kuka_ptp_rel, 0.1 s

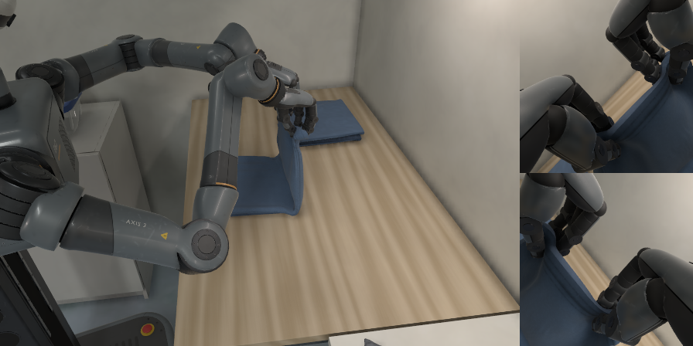R joints 52 23 -32 104 22 -93 42, 645 -33 237, 17 3 -98, 97 16 17, 3, tips 16 31 124, 24 50 125, 6 51 126, -13 48 122. L joints 72 59 -59 106 64 -57 38, 664 70 237, 15 -9 -99, -86 48 -17, 3, tips 16 -32 124, 24 -52 125, 6 -50 126, -13 -48 121. Torso joints 571. Base. Camera 278 -784 705, 27 77 -58, 93 -36 -4

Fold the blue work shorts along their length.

R: PTP_REL {A1 0.41, A2 0.02, A3 0.17, A4 -1.36, A5 0.31, A6 0.87, A7 -0.51}
R: GRIP(0.0)
L: PTP_REL {A1 0.45, A2 -1.08, A3 -0.25, A4 -1.67, A5 0.17, A6 0.24, A7 -1.02}
L: GRIP(0.0)
SET_base({forward -4.9, left 0.0, turn_left 0.11})
